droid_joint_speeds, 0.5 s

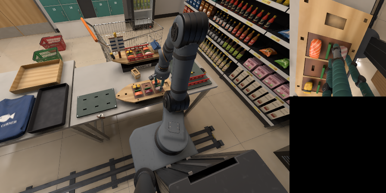R joints 27 -19 12 139 -10 32 17, 442 -110 78, 2 -1 -100, -54 -84 0, 39. Torso joints 725. Base. Camera 5 148 728, 50 -16 -85, -30 -95 0

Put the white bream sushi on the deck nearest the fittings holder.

[0.00, 0.00, 0.00, 0.00, 0.00, 0.00, 0.00, 0.73, 0.000, 0.000, 0.000, 0.000]
